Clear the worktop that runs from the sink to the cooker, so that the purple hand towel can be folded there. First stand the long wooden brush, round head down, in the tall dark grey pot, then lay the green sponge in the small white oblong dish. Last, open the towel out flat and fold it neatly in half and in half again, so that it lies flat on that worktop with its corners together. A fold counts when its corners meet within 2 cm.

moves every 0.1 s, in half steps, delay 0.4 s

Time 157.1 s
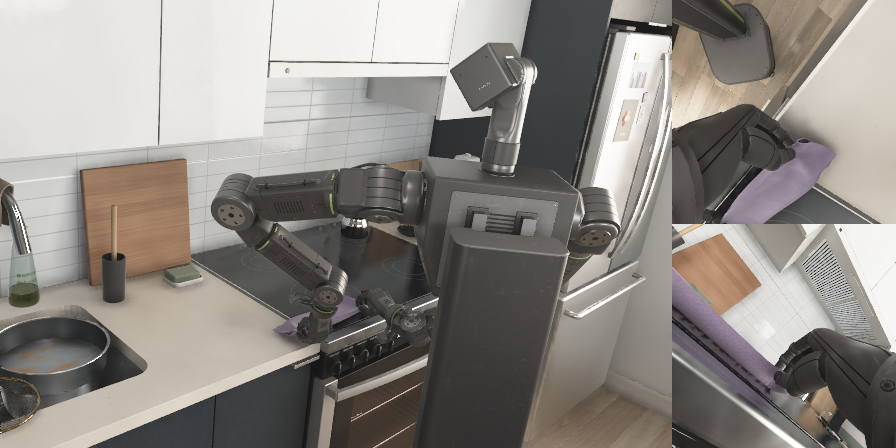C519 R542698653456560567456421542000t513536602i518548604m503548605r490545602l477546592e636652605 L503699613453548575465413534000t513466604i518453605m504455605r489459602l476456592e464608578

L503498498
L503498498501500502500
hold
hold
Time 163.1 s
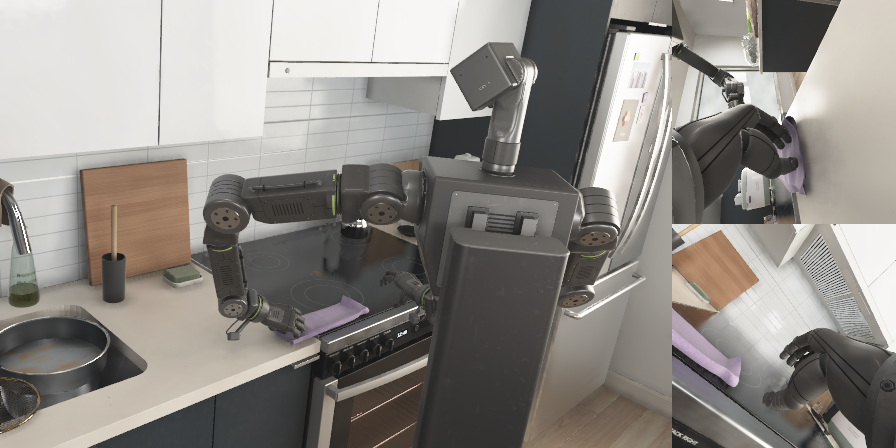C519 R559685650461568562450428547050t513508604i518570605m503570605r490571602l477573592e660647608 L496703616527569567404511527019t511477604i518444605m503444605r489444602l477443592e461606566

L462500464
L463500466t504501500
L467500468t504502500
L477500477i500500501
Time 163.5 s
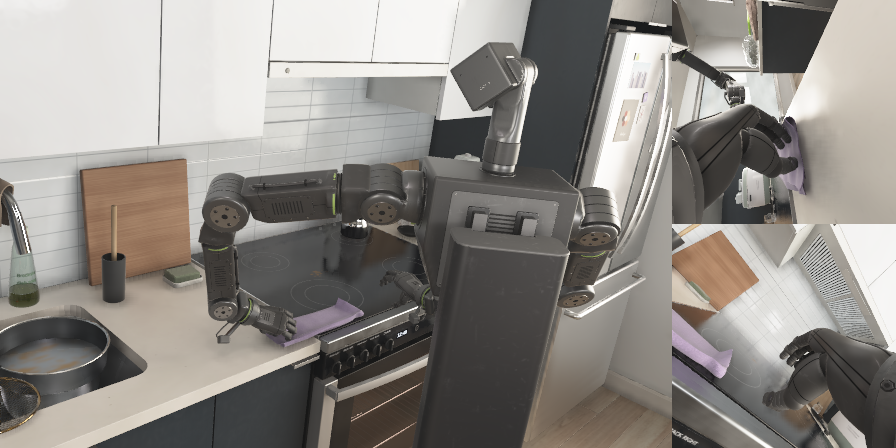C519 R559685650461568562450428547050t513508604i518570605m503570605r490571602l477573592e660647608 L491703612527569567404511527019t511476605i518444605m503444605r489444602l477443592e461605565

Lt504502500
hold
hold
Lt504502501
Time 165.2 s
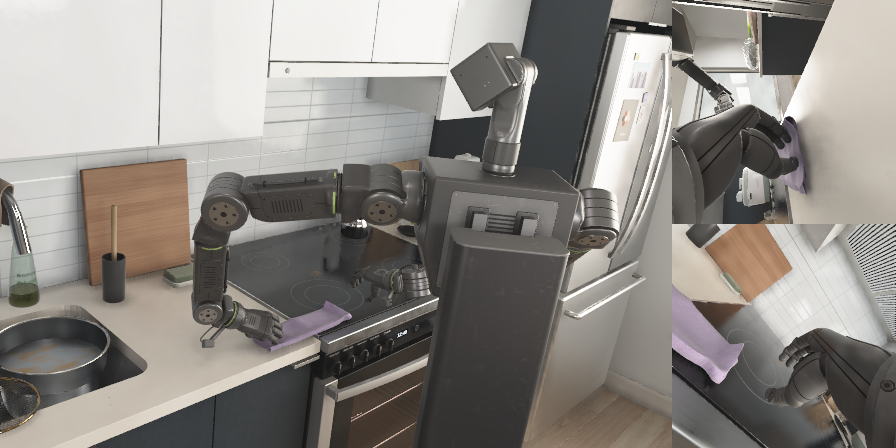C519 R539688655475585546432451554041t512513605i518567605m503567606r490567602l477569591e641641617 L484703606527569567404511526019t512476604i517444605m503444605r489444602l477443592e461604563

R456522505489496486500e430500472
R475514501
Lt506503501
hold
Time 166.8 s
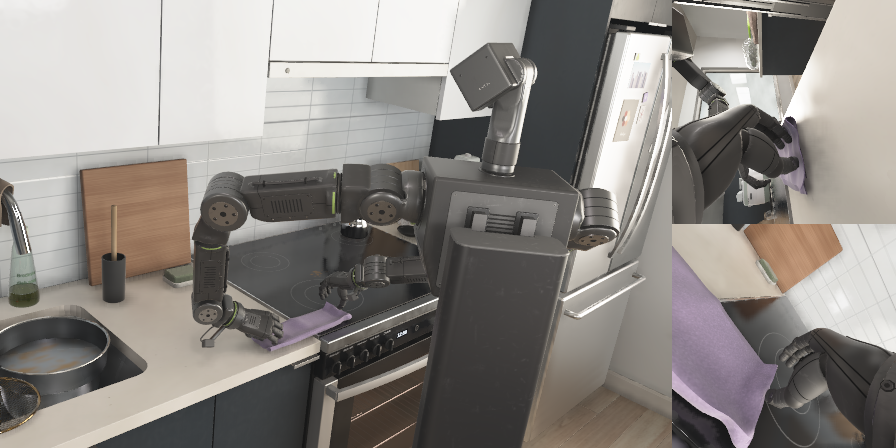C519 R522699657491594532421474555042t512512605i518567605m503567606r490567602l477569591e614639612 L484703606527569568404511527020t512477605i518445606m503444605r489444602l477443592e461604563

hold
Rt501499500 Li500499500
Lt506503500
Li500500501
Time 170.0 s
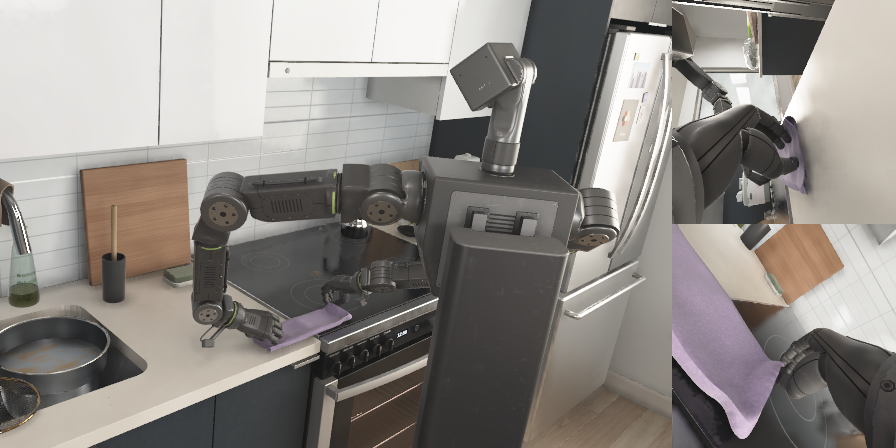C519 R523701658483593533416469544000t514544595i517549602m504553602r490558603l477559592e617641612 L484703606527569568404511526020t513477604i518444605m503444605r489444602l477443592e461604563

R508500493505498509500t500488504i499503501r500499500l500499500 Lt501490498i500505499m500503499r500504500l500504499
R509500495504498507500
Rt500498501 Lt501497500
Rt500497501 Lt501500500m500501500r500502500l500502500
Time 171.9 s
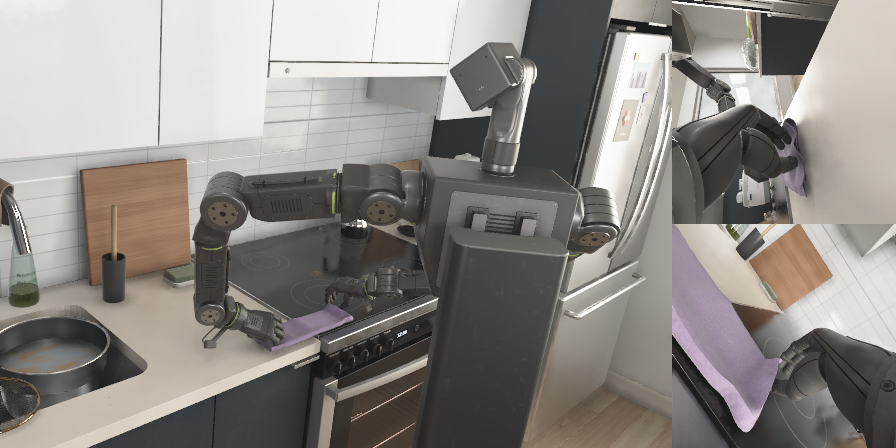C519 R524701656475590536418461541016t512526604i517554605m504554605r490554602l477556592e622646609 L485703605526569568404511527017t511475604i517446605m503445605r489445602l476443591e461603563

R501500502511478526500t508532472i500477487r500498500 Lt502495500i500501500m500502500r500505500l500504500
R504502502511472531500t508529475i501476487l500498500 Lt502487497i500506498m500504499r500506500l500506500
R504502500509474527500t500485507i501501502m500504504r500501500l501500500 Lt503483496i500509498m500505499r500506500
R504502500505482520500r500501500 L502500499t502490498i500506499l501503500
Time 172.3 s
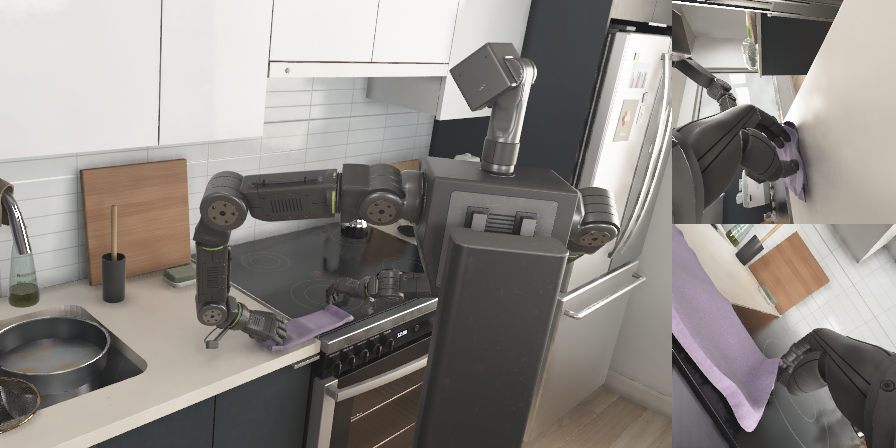C519 R523701657469588537418456537000t512543598i515547603m504547602r490549602l477550592e622647608 L486703605526569568404510527024t511480604i517442605m503443605r489442602l476441591e461603563

Rt501497503i499499500m501502502r500498500l500498500 Lt501499500i500502500r500503500l501502500
Rt500491503i499499500m500502501r500500501l500501500 Lt500503501r500503500l500503500
Rt500494502r500501500 Lt500504501l500503500
Rt500493502 Lt500504502i500500501m500500501
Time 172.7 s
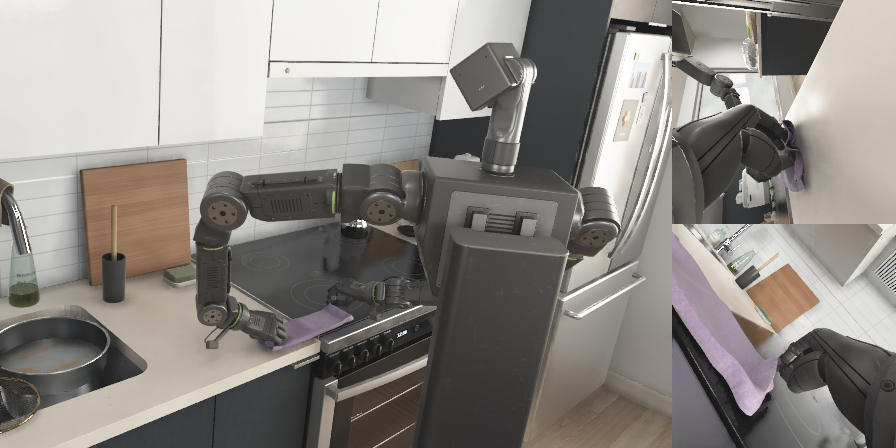C519 R523701658452580536422442523000t513544599i518548605m503544603r490548602l477549592e622651603 L486703605526569568404511527007t513467602i517448604m503447604r489448602l476447591e461603563

Li500499501
Lt500503501r500501500
Lt501501500i500501500m500501500r500502500l500502500
R502498499t500495500i500503500m500504500r500503500l500503500 Lt501501500
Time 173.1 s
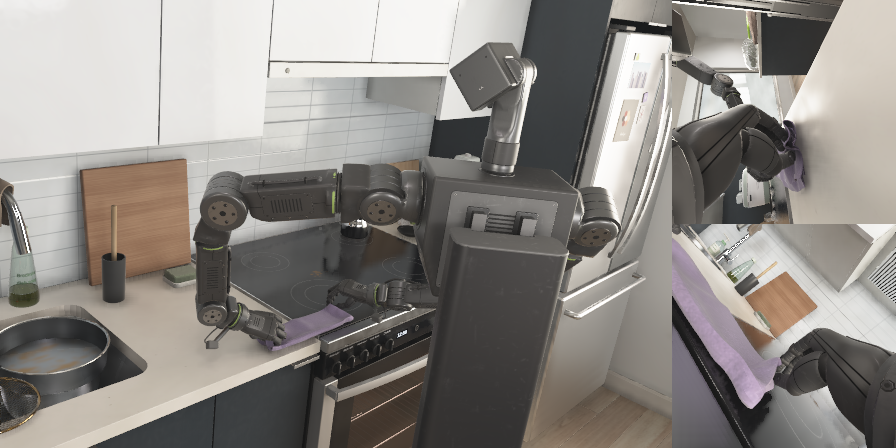C519 R523701658448578535423440521002t513533604i517548605m503547605r490548602l477550592e621651602 L486703605526569568404511527008t513469603i517448604m503448604r489451602l477450591e461603563

R503488505t500488500i500509500m500509500r500508500l500508500 L503500498t501503500i501498500m500498500r500498500l500498501
R505476513499502498500t500486500i500509500m500509500r500508500l500508500 L506500499499500503500t501508501i501493500m500493500r500490500l499491501
R507470515492508495500t500486501l500506500 L510500497t501511501i500490500m500490500r500489500l500489500
R506468510486516492500t500492500 L512500497t501510501i500490501r500490500
R507470503479524489500t500501500r500501500 L514500496501500502500t501509501i500492501r500493500l501492499
R506470499475530485500t500504500 L511500496501500502500t502508501
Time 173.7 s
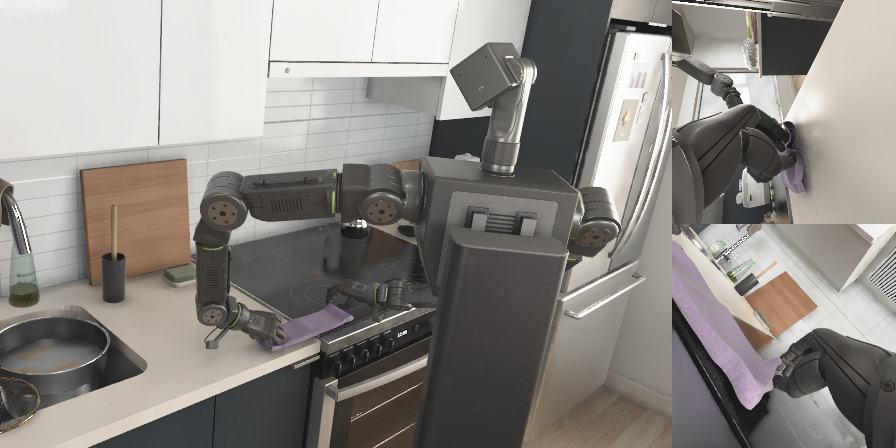C519 R523701658448578535423440521009t513529604i517551605m503551605r490552602l477553592e621651602 L486703605526569568404511527010t512472603i517449605m503449605r489453602l477451592e461603563

R507472496471532482500 L511500496i500495500
R509478495468534482500 L511500496501500502500t503506500
R510486489468534482500t500501500e491460536 Lt503504500i501498500
R512494486468534482500 Lt504503500
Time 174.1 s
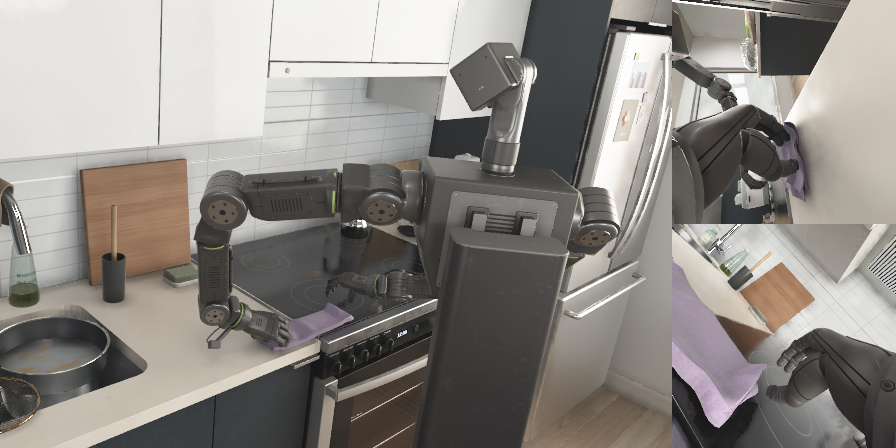C519 R524697660453582534423444530028t513517604i517557605m503557605r490557602l477559592e625648608 L487703605526569567404510526028t511480604i517440605m503439605r489440602l477440592e460602563

R513498483470534481500 Lt503492499i500502500m500501500r500504500l500504500
R513500483470534481500 Lt503480496i499509499m500505499
R513500483470534481500 Lt504468491i499515497m500508498
R512500481468534482500 Lt504473490i500515496m500508497r500503500l500503500
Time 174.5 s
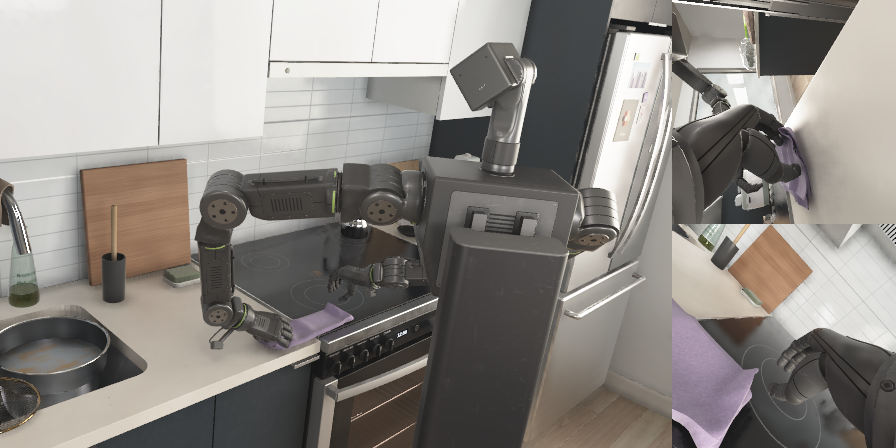C519 R525693659467590527426457552024t513521604i517557605m503557605r490558602l477559592e626642614 L489703604525569568404509526036t511486604i517436605m503439605r489438602l477436591e460602562

R513500483468536482500 Lt501489497i500508498m500506499r500505500l500505500
R515500482468536482500 Lt500501502i500503500m500503501r500505500l500506500
R515502482471534482500 Lt500505502i500501500m500501501r500504500
R514502485472532484500 Lt499505503i500501501m500501501r500504500l500504500
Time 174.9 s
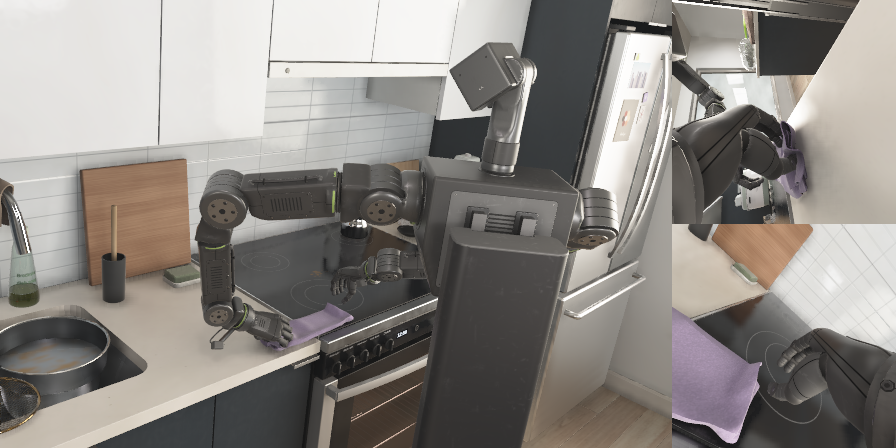C519 R527694657481597516434475571024t513521604i517557605m503557605r490558602l477559592e623639616 L489703604525569568404508527012t513469601i517444604m503443604r489442602l477440591e460602562

R511502487476526487500 Lt499505502
R509500488481522488500 Lt500505502i500500501
Lr500502500l500502500
Lt500503501
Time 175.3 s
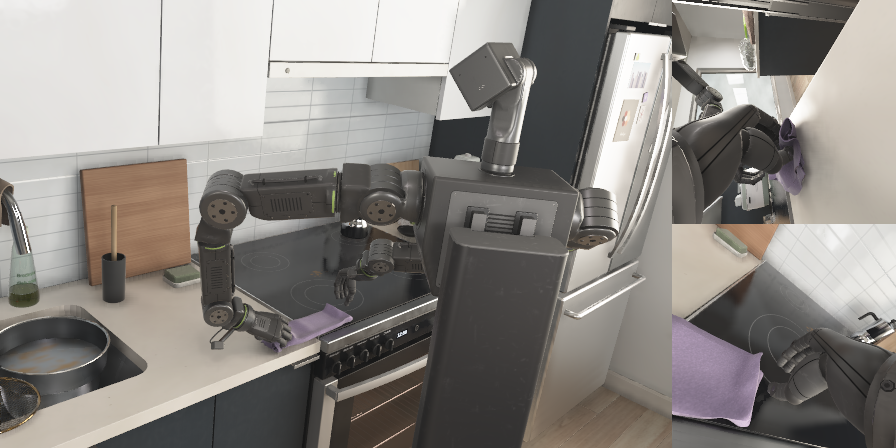C519 R530694654492600502448494585024t513521604i517557605m503557605r490558602l477559592e619638615 L489703604525569568404509527004t514464601i517447604m503448604r489447602l477446591e460602562

hold
Lt500502501
Lt500502501i501499500
Lr500501500l500501500
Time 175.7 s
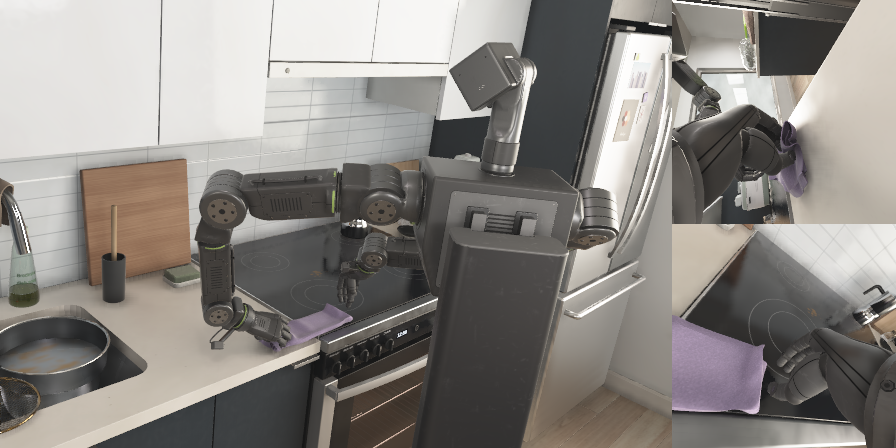C519 R531695652498600491459507591024t513521604i517557605m503557605r490558602l477559592e615637614 L489703604525569568404509527008t513469603i517447605m503448605r489450602l477448591e460602562

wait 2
Lt500503501i500498501m500499501r500498500l500498501
Lt500509501i500493501m500492501r500490500l499490501
R502498499498500501500 Lt500516501i500487501m500486501r500482500l499484501
Lt501516500i500486500m500485500r500486500l501483499
Lt502514500i500488500r500488499l500488499
R503498498500500500500 Lt503511499i500492499l501494499
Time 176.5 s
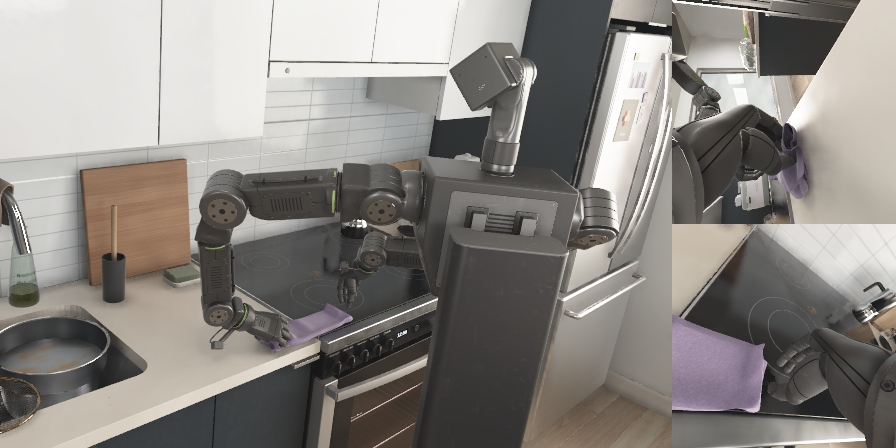C519 R531695652499600490461509592024t513521604i517557605m503557605r490558602l477559592e614637614 L489703604525569568404509527012t512472604i518447605m503448605r489452603l477450592e460602562

Lt503509500i500498500r500496500
Lt504506500i500501500
Lt504504500i500502500
L500500500
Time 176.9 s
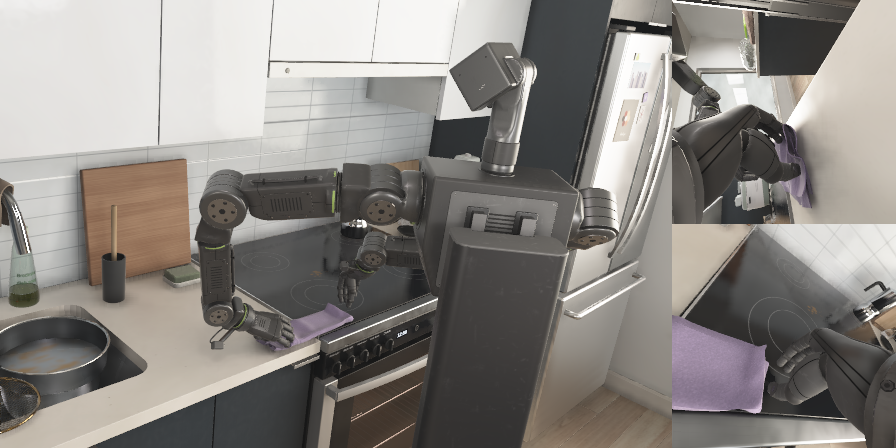C519 R531694652498599489461509591024t513521604i517557605m503557605r490558602l477559592e614637614 L489703604525569568404509527041t511487604i517432605m503432606r489435602l476432592e460602562

L497500499t505501500
L496500500
L494500501t505500500
L494500501t505499501
L494500501
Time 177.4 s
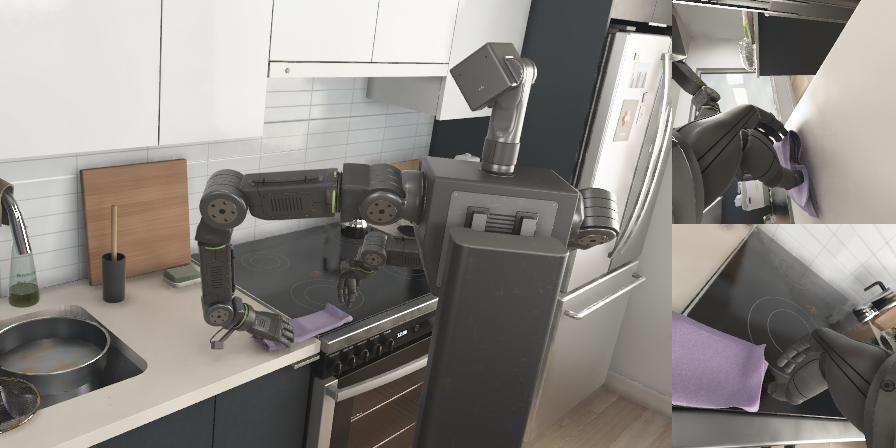C519 R531694652499599490461509591024t513521604i517557605m503557605r490558602l477559592e614637614 L489703604525569568404508527050t511494604i517431605m503431606r489431602l477430592e460602562

L491500501t505500501
L491500501
L492500502
L494500501t505502500
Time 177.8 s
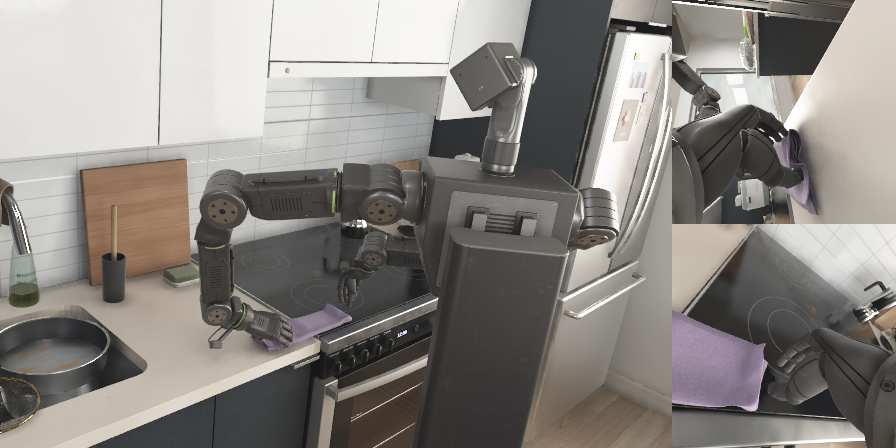C519 R531694652499599490461509591024t513521604i517557605m503557605r490558602l477559592e614637614 L488703605525569568404508527047t512491604i517431605m503431606r489431602l477430592e460602562

hold
R501498497 L496502500t505502500
hold
hold
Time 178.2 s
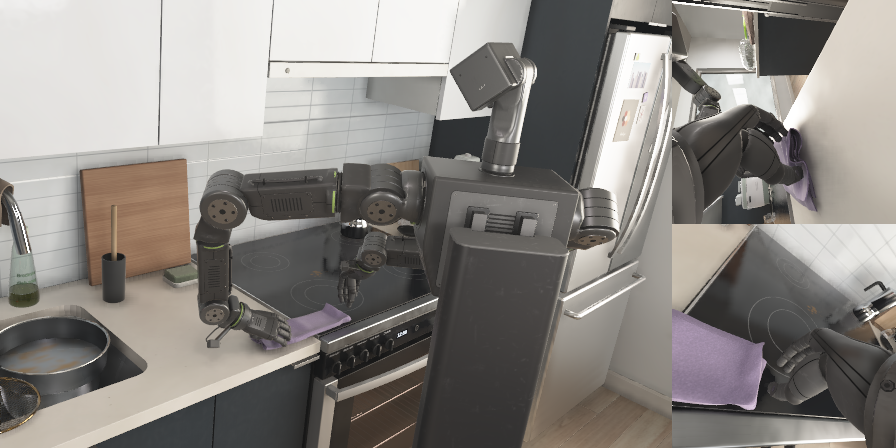C519 R531694652499599490461509591024t513521604i517557605m503557605r490558602l477559592e614637614 L487703605525569568404508527046t512489604i517431605m503431606r489431602l477430592e460602562

Lt505503501
hold
Lt506504501
hold
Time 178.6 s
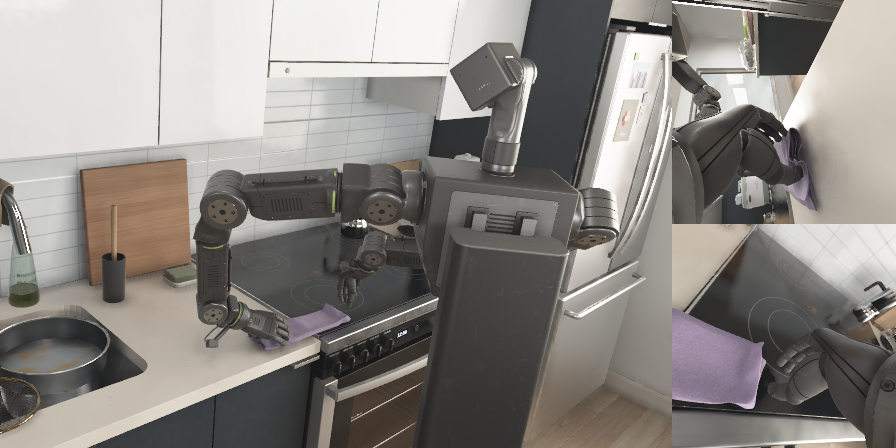C519 R531694652499599490461509591024t513521604i517557605m503557605r490558602l477559592e614637614 L486703605525569568404508527045t512489604i517431605m503431606r489431602l477430592e460602563

Lt506504500
Rt500497501i500505502m501497498r500499500
Rt500488502i499515502m501486489r501490494l501496499
Rt500477501i497525500m501481474r501479480l504481490
Rt500474498i496525497m501485465r502477463l506473474 Lt507503500
Rt500480497i496517497m501493471r501487465l504481465
Ri498508498r500498478l501492472
R502500499m501500494r500501493l500500484
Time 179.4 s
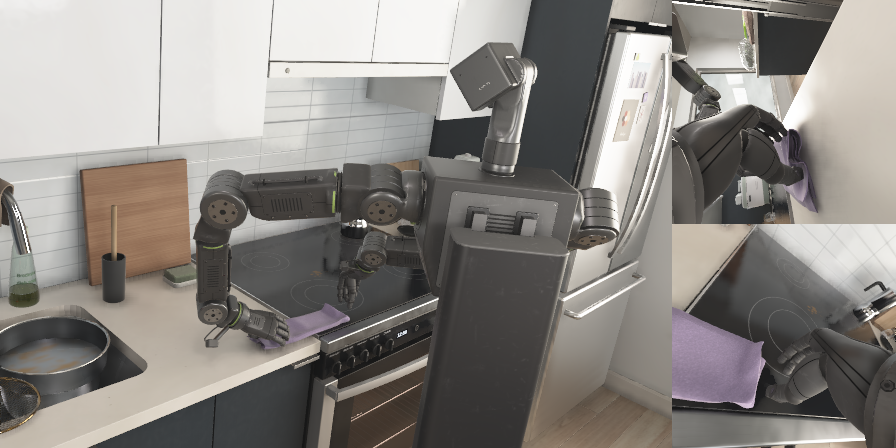C519 R531694652499599490461509591028t513517605i517563607m504552601r490555601l477558592e614637614 L486703605525569568404508527046t512490605i517431605m503431606r489431602l477430592e460602563

Rr500500498
Rt500502501i500497501m500500499r501500496l500501497
Rt500508501i500492501
Rt500511501i500489501
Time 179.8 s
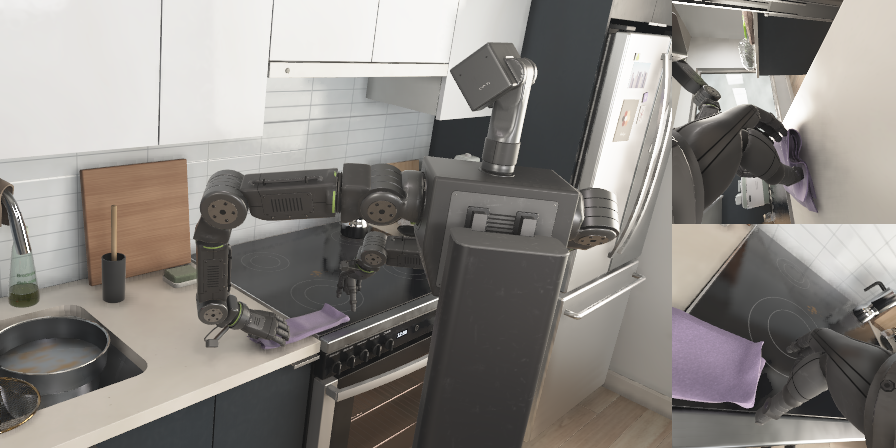C519 R531694652499599490461509591060t513490603i513589604m505536564r491533560l482532555e614637614 L486703605525569568404508527046t512490604i517431605m503431606r489431602l477430592e460602563

R501498497499502503500t500511501i500488501
R501498497499504505500i500487500 Lt507503500
R498500497499504505500t500505499i500488500
R498500497499506505500t500504499i500489500
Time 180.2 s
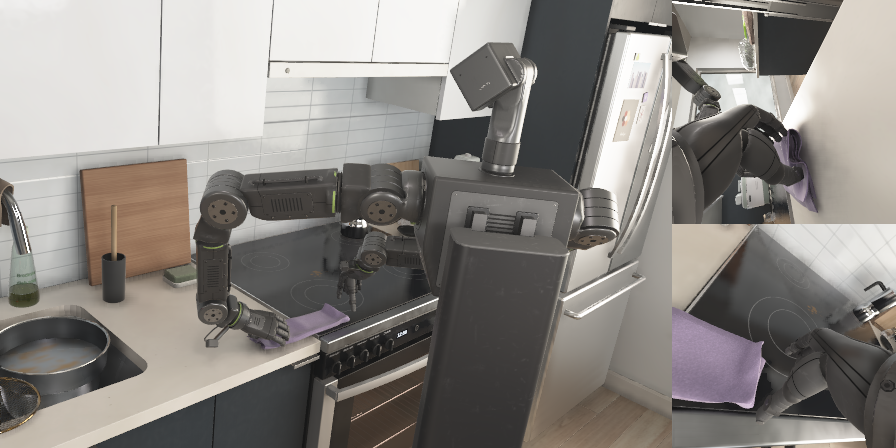C519 R531695652499599490461509591054t512493604i513583605m505536563r492534556l482533550e614637614 L486703605525569568404508527046t512490604i517431605m503431606r489431602l477430592e460602563

R497500495497506507500t500507499i500488500
R499500494498506508500t500509500i500493500 Lt508502500
R499500494496506509500t500509500i500494500e505498504
R500500496498506508500t500510500
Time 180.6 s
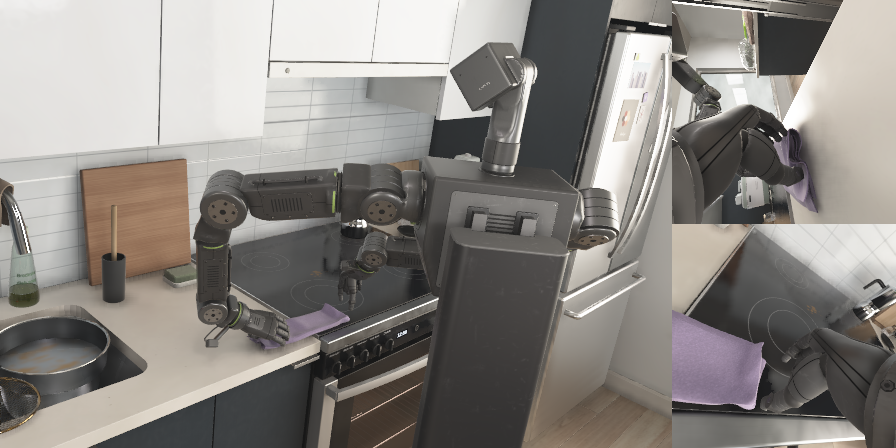C519 R531695651496599489462509592035t513504605i513567605m505536562r492534555l482533550e614637614 L486703605525569568404508527047t512490604i517431605m503431606r489431602l477430592e460602563

R498500497496506509500i500499500e503490510
R497500495496506509500t501514497i502484496m500500499r500500499l500500499
R497500495496506509500t500502500i500499500m500501500r499500500l501500500
R499500494498506508500t500507499i500494499m500501500
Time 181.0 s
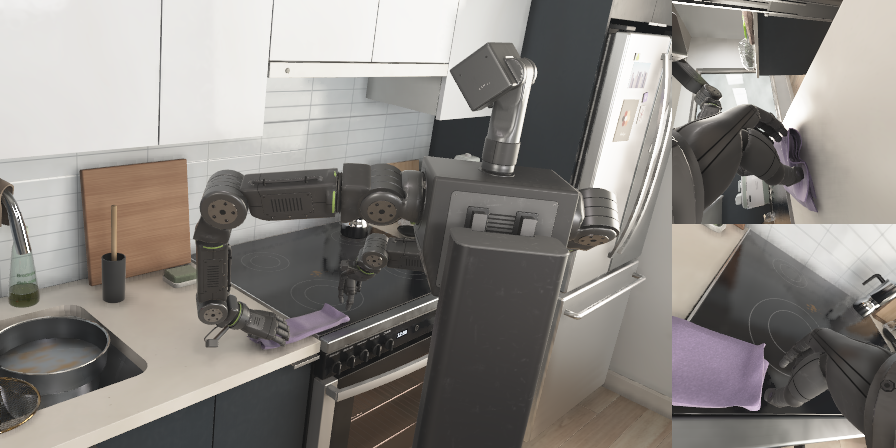C519 R530695651492599487465509593021t513514605i513558606m505536562r492534555l482533550e615638614 L486703605525569568404508527046t512490604i517431605m503431606r489431602l477430592e460602563

R500500496499506505500t500498501i499507501m500500501
R500500496499504505500t500499500
hold
R501500497499502503500
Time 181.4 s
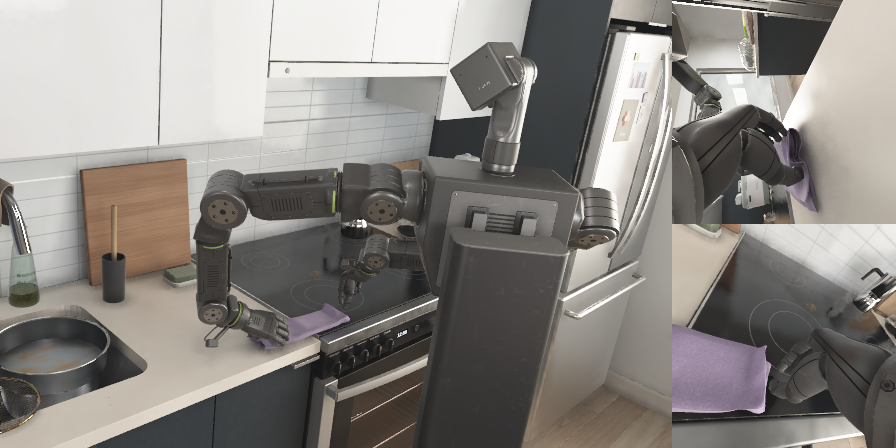C519 R529695650486598486467509594008t513523604i514551605m505537562r492534555l482533550e616637615 L486703605525569568404508527046t513490604i517431605m503431606r489431602l477430592e460602563

R501498497499502503500
hold
Lt508502501
hold
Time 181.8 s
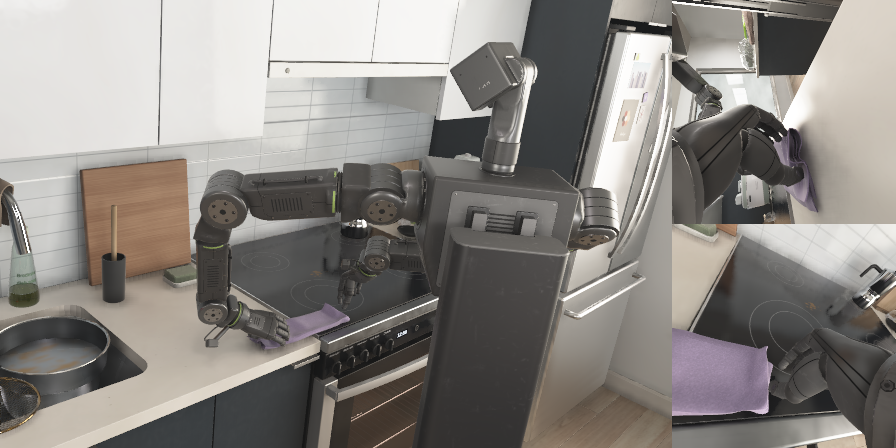C519 R529695650483598486469509595011t513523604i513556605m505537563r491534555l482533550e616638614 L486703605525569568404508527046t513490604i517431605m503431606r489431602l477430592e460602563

hold
R499506498503492501500t500497500i500503500
R496514498505486501500 L502502499
R495520496505480501500
R495520496507480503500
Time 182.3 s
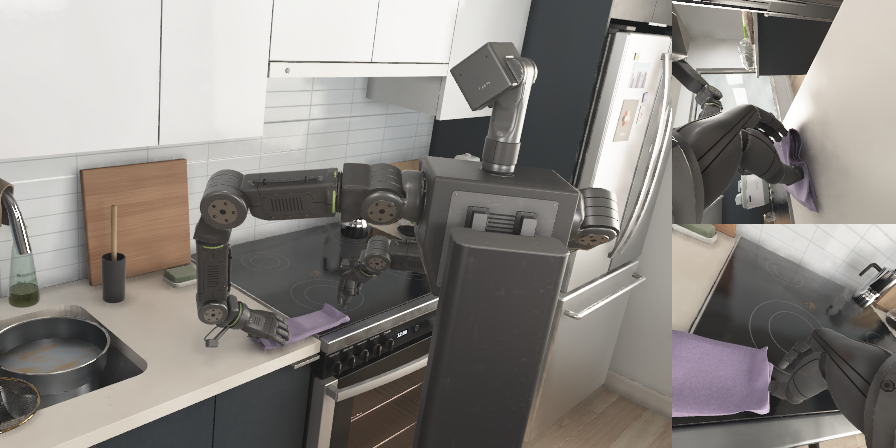C519 R529695650482597485470509595011t513523604i513556605m505537563r491534555l482533550e617639614 L486703605525569568404508527046t513490605i517431605m503431606r489431602l477430592e460602563

R495518496505484501500
R496516498504488502500 Lt507502499
R498516497
R498514497e493498500
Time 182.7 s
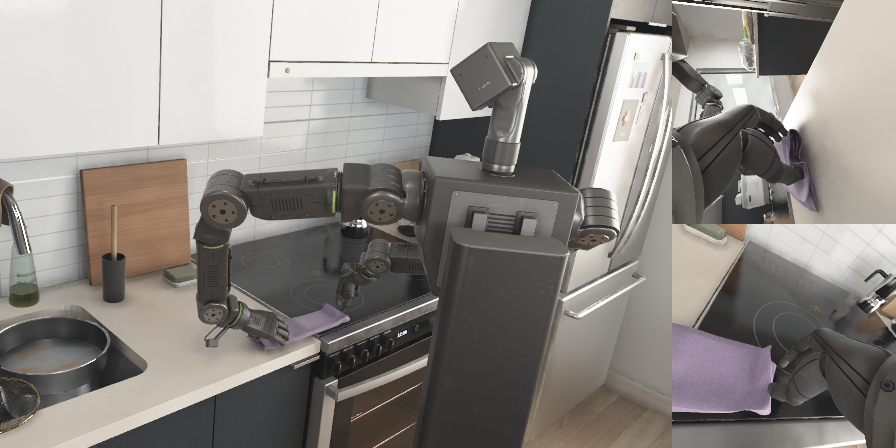C519 R528697650483598486463507593015t513520604i513559605m505537563r491534555l482533550e617639614 L486703605525569568404508527046t513490605i517431605m503431606r489431602l477430592e460602563

R500514496 Lt507501500
R500514496
Rt500507499i500494499m500500499l500500499
Rt501515496i501486496m500500497r500500498l500500498
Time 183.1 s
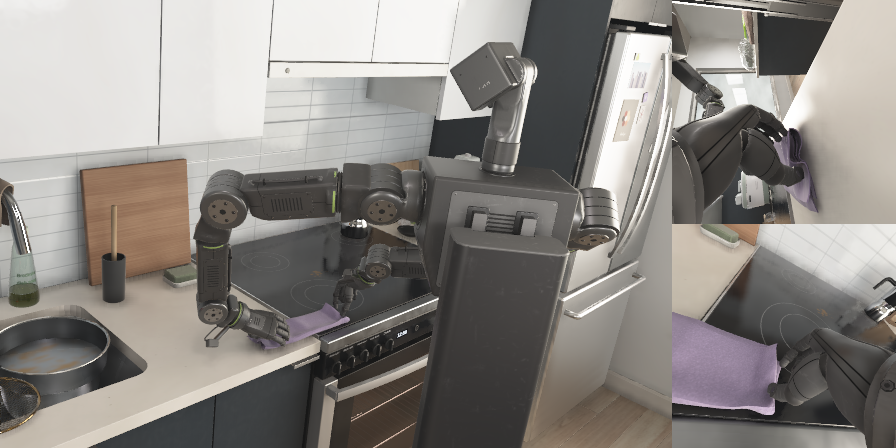C519 R527700649483598487457504590015t513520604i513559605m505537563r491534555l482533550e617639613 L486703605525569568404508527047t513490604i517431605m503431606r489431602l477430592e460602563

Rt502523493i503479493
Rt501515496i502487496m500500497r500500497l501500498 Lt507501501
Rt500504500i500497500m500500497l501500498
Rt500501501i500500501r500500498
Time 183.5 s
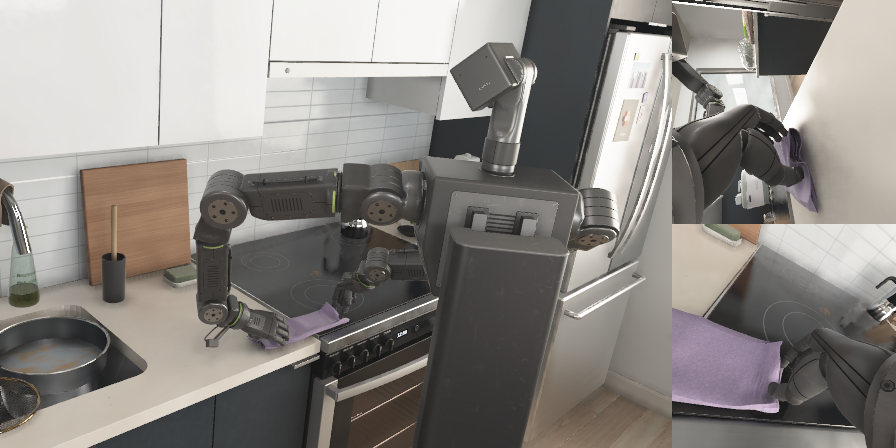C519 R527702649483598487457504590011t513523604i513555604m505537562r491533555l482533550e616639613 L486703605525569568404508527047t513490604i517431605m503431606r489431602l477430592e460602563

Rt500499501i500500501m500500497r500500498l500500498
R502500499500498500500t499496502i499504502m500500499
R503500498500494500500t499480504i498519504m500500502r500500501l500500501 Lt507501500
R507500496500490500500t499463502i499535502m500500505r500501503
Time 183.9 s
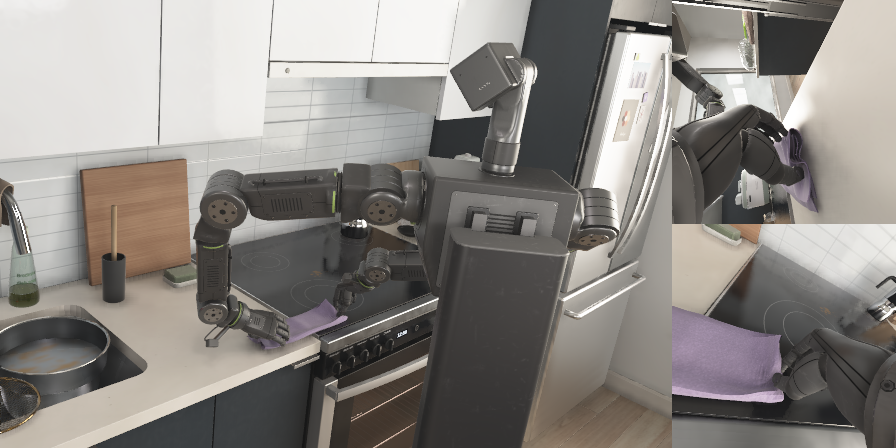C519 R527702649483598487457504590000t514533602i514547603m505537558r491533552l482533547e616639613 L486703605525569568404508527047t513490605i517431605m503431606r489431602l477430592e460602563

R509502495502488499500t499461499i499538499r500500503
R510506494502486499500t499467495i500534495m500499503r500501503l500500501
R508504493500484500500t500483495i501522492m500500502r500500502l500500501 Lt507500500
R509500492500484500500t500495499i500513494l500500501
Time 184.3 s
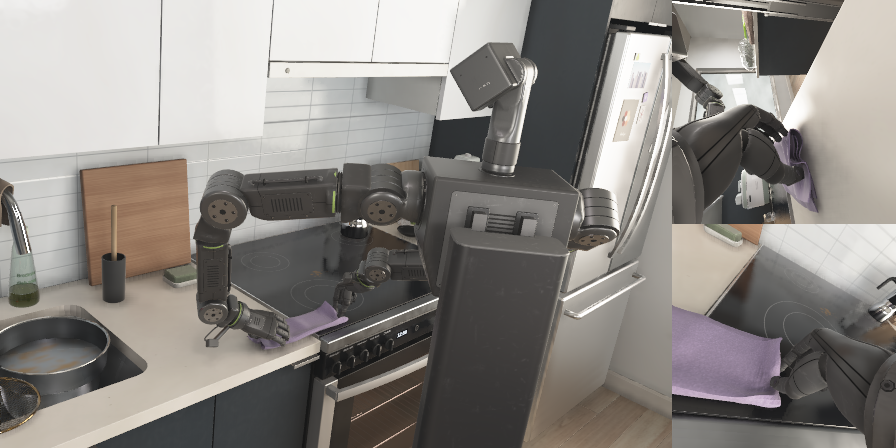C519 R527702649483598487455504589010t513524605i513555606m505537558r491533552l482533547e616639613 L486703605525569568404508527046t513490605i517431605m503431606r489431602l477430592e460602563

R511498491500486500500t500502501i500507497l500500501
R511498491500488500500i499498501l500500501
R508498490500490500500i499494502
R508498490500490500500l501500501
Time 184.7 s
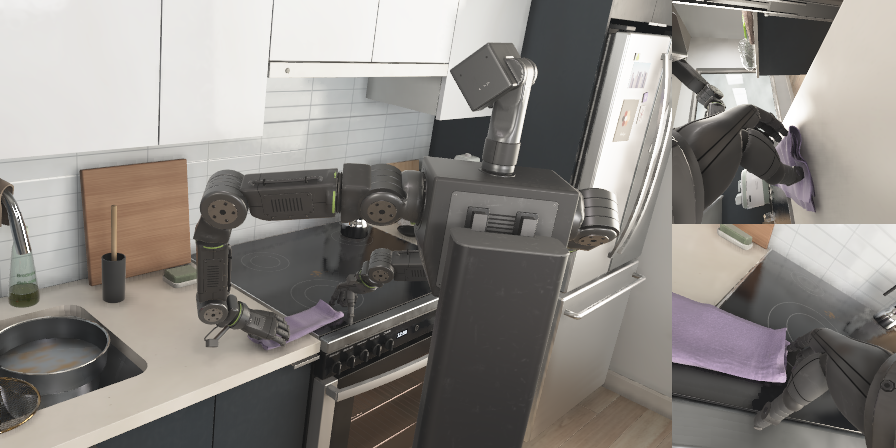C519 R528702648484598486449504586066t513486602i514593602m505536562r492534555l482533548e618639614 L486703605525569568404508527046t513490604i517431605m503431606r489431602l477430592e460602563

R509500492500492500500i500497501
R509494492i500499501
R509486495
R508474498
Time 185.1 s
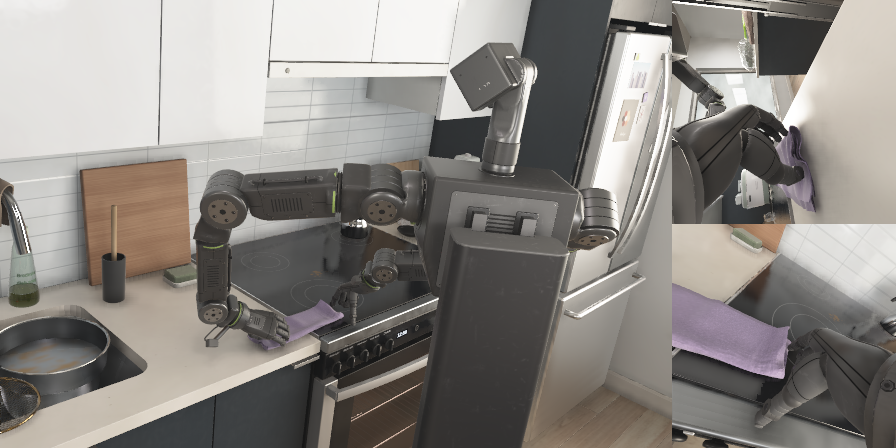C519 R530702647485598485443504582062t512489603i513591603m505537563r492534555l482533549e620639615 L486703605525569568404508527046t513490604i517431605m503431606r489431602l477430592e460602562

R507464500
R509458504
R509458507
R509464507
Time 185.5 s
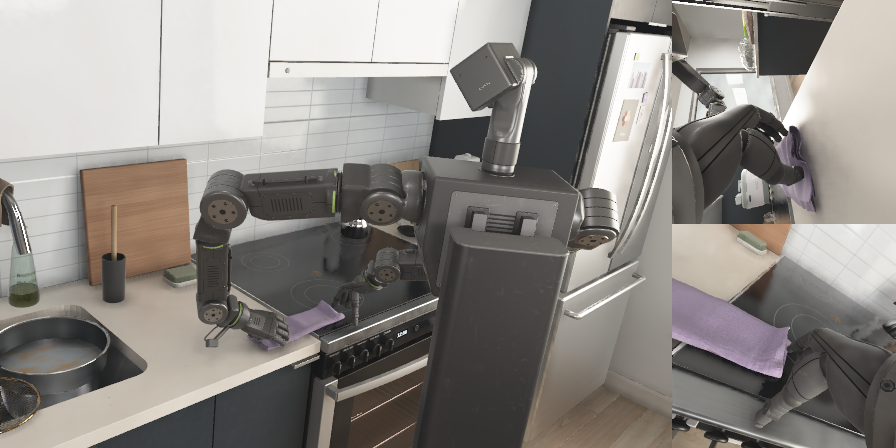C519 R531701646486598485441504580061t512489603i513589604m505537563r492534555l482533550e622639616 L486703605525569568404508527046t513490604i517431605m503431606r489431602l477430592e460602563

R506472506e507484515
R505482504
hold
hold
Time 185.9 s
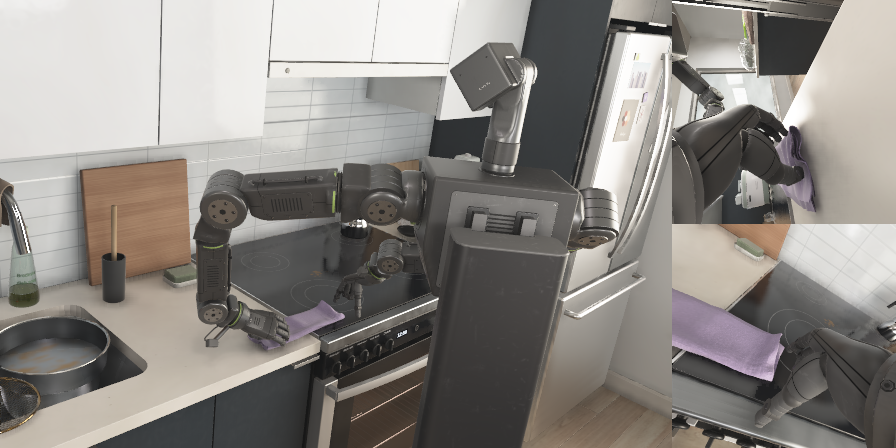C519 R532696647485598485441504580061t512489603i513589604m505537563r492534555l482533550e625638618 L486703605525569568404508527046t513490604i517431605m503431606r489431602l477430592e460602563

Lt506501500
hold
hold
R504476500 L498500492496500498500t506507500i500495500m500495500r500495500l501496500
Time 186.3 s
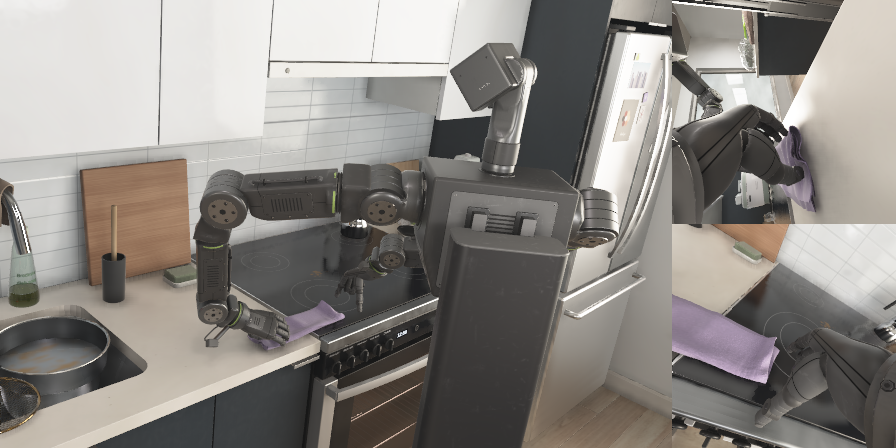C519 R532692648485598485441504580061t512489603i513589604m505537563r492534555l482533550e626636620 L486703605525569568404508527046t513490604i517431605m503431606r489431602l477430592e460602562

R510454501 L493500485493500497500t507514499i500489500m500489499r500489500l500492499
R519434500501498502500 L486498476491500496500t507522497i500484500m500484499r500484500l500489497
R530426496503498501500 L481498472488500496500t507525494i500486499m500484500r500484500l500488495
R548428490503496501500 L476498468485502495500t507519494i500491499
R562430484504496500500e568474524 L474496464484502496500t507510496l500494497
R574434479504496500500 L469496460484502496500t507502499
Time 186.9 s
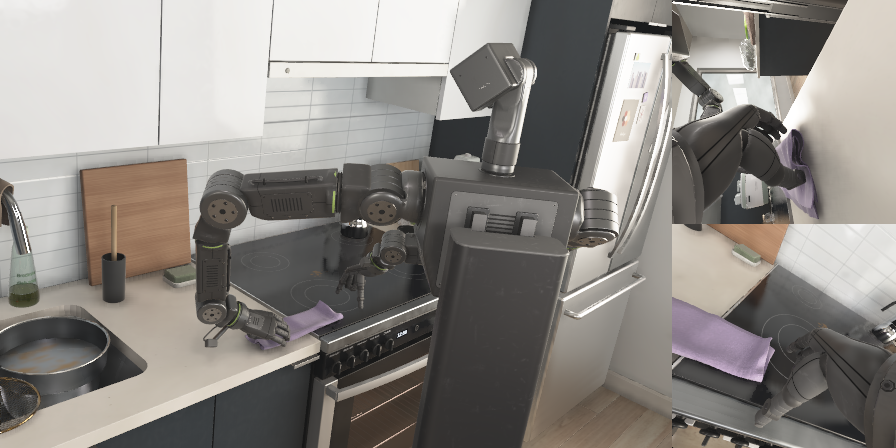C519 R533689648485598485441504580061t512489603i513589604m505537563r492534555l482533550e627635620 L485703604525570567404509527061t513497604i517423605m503424605r489423603l477423591e460602562

R580436478504496500500 L467496457482502497500t507497502
R582440477503496498500 L462496453482502497500t507493503
R580442478503496498500 L461498451481502500500t507492504
R569448479503496498500 L460498452481502500500t507492503
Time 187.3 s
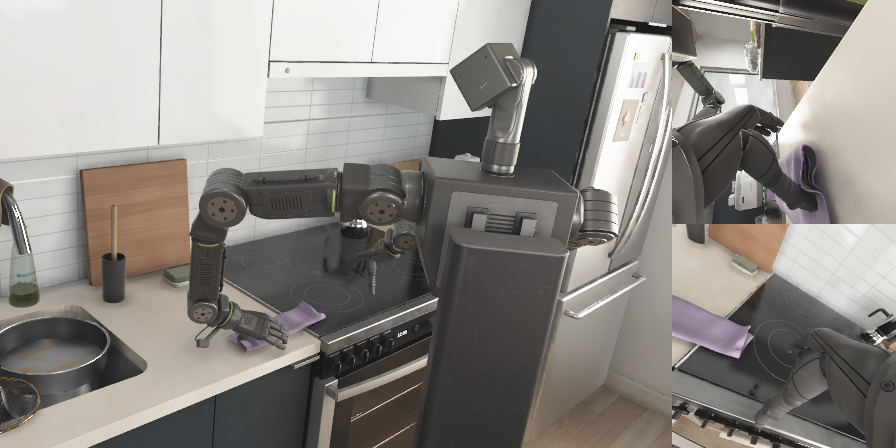C519 R540677647485598487439502579061t512489603i513589604m505537563r492534555l482533550e635632624 L481702599527574561405513527081t515519599i518411604m503411606r489410603l477413586e460601562

R557458482502496499500 L460498452482502501500t508493502
R537472487 L460500452480502502500t506494502
R521486492500498500500 L460500452481502504500t506496501
L458500453481502504500
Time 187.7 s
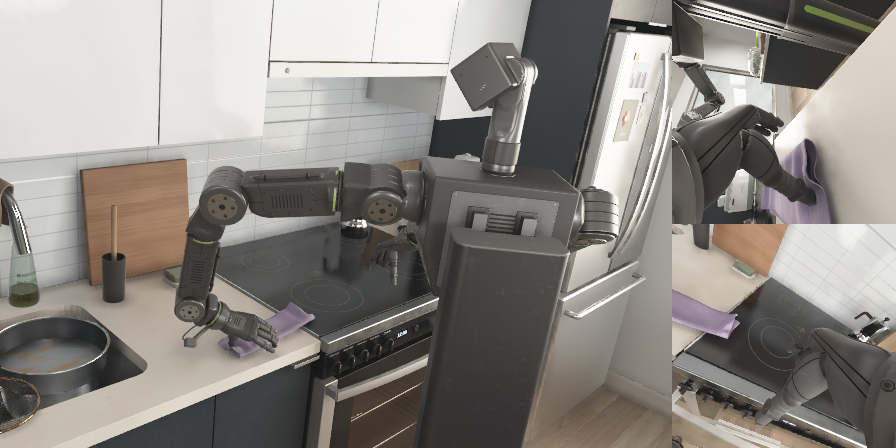C519 R553668644486598489438500578061t512489603i513589604m505537563r492534555l482533550e648628626 L475701592528579554405516527081t515513602i518411604m503410605r489410603l477412586e460600561

L456500454483502503500t506499500
L458500457483502503500
L459502459485502502500t505501499
L464502463485502502500t505502499
